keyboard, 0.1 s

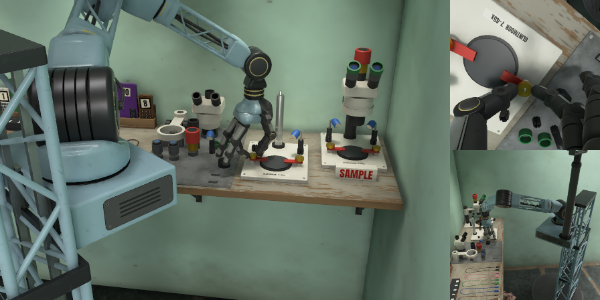R 81 664 1400, 0 100 0, -94 0 -35, 20, tips 0 -24 175, 30 98 176, 0 20 177, -30 98 176. Base. Camera 717, 0 43 90, 100 1 0

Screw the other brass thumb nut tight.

> a1 e9 x15 index 0 -2 1
